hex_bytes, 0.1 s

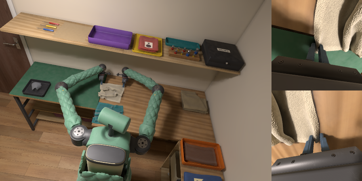R 78 1531 1475, -1 99 -17, 6 17 98, 21. L -181 1532 1481, 0 98 -18, -3 -18 -98, 12. Base. Camera 1547, 11 73 68, 99 -15 0

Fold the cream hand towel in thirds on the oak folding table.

8008008007F97F77FBDA9800800800800800800ED3800800800
